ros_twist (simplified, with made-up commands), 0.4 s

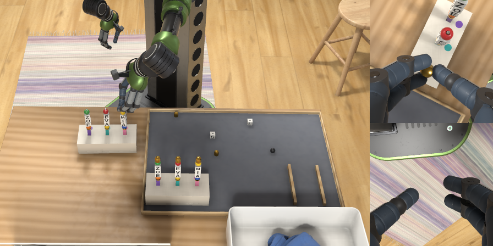R 73 -199 641, 0 -1 -100, 100 0 0, 27, tips 0 -23 145, 12 22 147, -12 22 147. L 560 360 985, 37 -21 -91, -47 -88 1, 2, tips 0 9 144, 12 -8 146, -12 -11 146. Base. Camera 1330 1181 2102, -54 -42 -73, -63 78 2

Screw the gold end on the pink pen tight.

right_twist: {linear: {x: 0.000, y: 0.000, z: 0.000}, angular: {x: 0.00, y: 0.00, z: 0.00}}
right_gripper: {position: 0.027}
right_thumb: {thumb_x: 0.000, thumb_y: 0.000, thumb_z: 0.000}
right_index: {index_x: 0.000, index_y: 0.000, index_z: 0.000}
right_middle: {middle_x: 0.000, middle_y: 0.000, middle_z: 0.000}
left_twist: {linear: {x: 0.000, y: 0.000, z: 0.000}, angular: {x: 0.00, y: 0.00, z: 0.00}}
left_gripper: {position: 0.010}
left_thumb: {thumb_x: 0.000, thumb_y: 0.022, thumb_z: 0.005}
left_index: {index_x: 0.000, index_y: -0.020, index_z: 0.004}
left_middle: {middle_x: 0.000, middle_y: -0.020, middle_z: 0.003}
cmd_vel: {linear: {x: 0.000, y: 0.000}, angular: {z: 0.000}}
